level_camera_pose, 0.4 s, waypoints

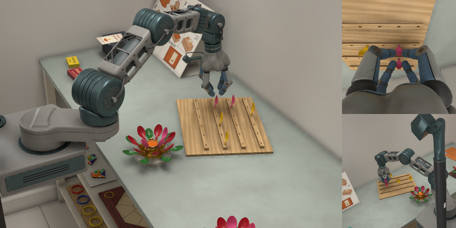R 175 985 1758, 12 99 1, 64 -8 76, 28, tips 0 -23 157, 23 0 157, 0 23 157, -23 0 157. Base. Camera 1085, 1 53 85, 100 -1 0
R544746690512599501564492576028t500500500i500500500m500500500r500500500 B500500500

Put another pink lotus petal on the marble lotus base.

R545754689512599502564491576019t500505500i496500500m500495500r504500500
